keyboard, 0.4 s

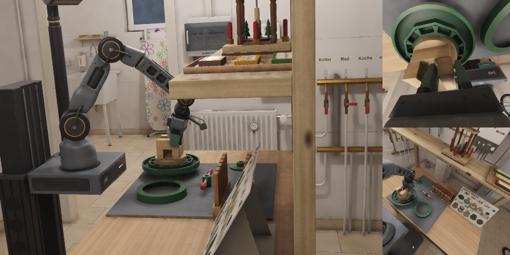R -92 500 1943, -27 96 5, -19 0 -98, 36. Base. Camera 657, -1 22 97, 100 6 0

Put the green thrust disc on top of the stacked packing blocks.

> d8 r41 w2 k1 e1 l2 z22
